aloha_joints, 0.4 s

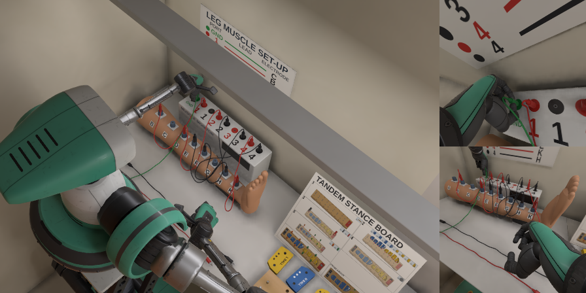R joints 43 69 -98 133 -5 -35 108, 276 -79 937, -7 50 -86, 99 13 0, 11, tips 17 28 106, 17 66 108, 7 43 74, -10 40 66, -22 39 59. L joints 36 12 -15 66 -7 -68 41, 635 285 962, 4 4 -100, -87 -50 -5, 0, tips 16 -34 107, 19 -55 110, 7 -45 63, -10 -43 55, -22 -42 51. Torso joints 417. Base. Camera -264 -632 2420, 44 38 -81, 71 -70 6
[0.636, 0.212, -0.255, 1.147, -0.127, -1.187, 0.711, 0.00, 0.016, -0.034, 0.107, 0.019, -0.055, 0.110, 0.007, -0.045, 0.063, -0.010, -0.043, 0.055, -0.022, -0.042, 0.051, 0.757, 1.211, -1.702, 2.327, -0.090, -0.616, 1.893, 0.12, 0.017, 0.028, 0.106, 0.017, 0.066, 0.108, 0.007, 0.043, 0.074, -0.010, 0.040, 0.066, -0.022, 0.039, 0.059, 0.417, 0.000, 0.000, 0.000]

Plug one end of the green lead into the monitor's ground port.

[0.639, 0.210, -0.256, 1.141, -0.127, -1.186, 0.711, 0.13, 0.017, -0.027, 0.107, 0.017, -0.067, 0.107, 0.007, -0.044, 0.070, -0.010, -0.040, 0.066, -0.021, -0.040, 0.056, 0.758, 1.210, -1.702, 2.326, -0.089, -0.616, 1.892, 0.12, 0.017, 0.028, 0.106, 0.017, 0.065, 0.108, 0.007, 0.043, 0.073, -0.010, 0.040, 0.066, -0.022, 0.039, 0.059, 0.417, 0.000, 0.000, 0.000]
